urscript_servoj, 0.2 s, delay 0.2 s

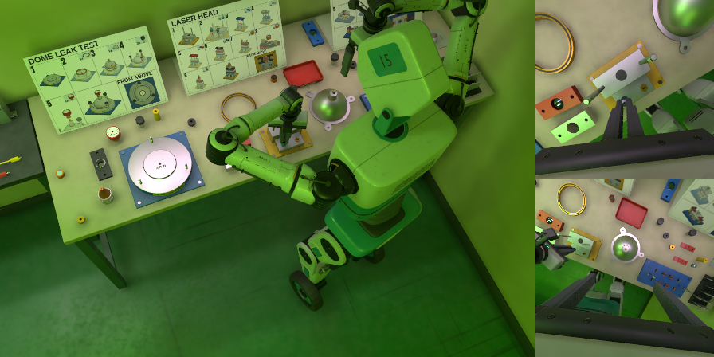R joints 136 41 -98 111 -50 99 -109, 338 -156 1195, 0 0 -100, 0 -100 0, 128. L joints 97 35 -105 120 -91 77 46, 362 111 925, 1 0 -100, -63 -77 0, 8. Torso joints 398. Base. Camera -273 755 2506, 31 -29 -91, -60 -80 5
servoj([2.3662, 0.7134, -1.7123, 1.9345, -0.8748, 1.7192, -1.9104]) # right
rq_move(0) # right
servoj([1.6926, 0.6072, -1.8372, 2.1007, -1.5894, 1.3457, 0.7963]) # left
rq_move(239) # left
set_torso([0.398])
set_base([0.000, 0.000, 0.0000])

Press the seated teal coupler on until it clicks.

servoj([2.3684, 0.7147, -1.7110, 1.9369, -0.8732, 1.7195, -1.9087]) # right
servoj([1.7015, 0.6103, -1.8268, 2.1050, -1.5717, 1.3583, 0.7939]) # left
rq_move(255) # left
set_base([0.000, 0.000, -0.0001])
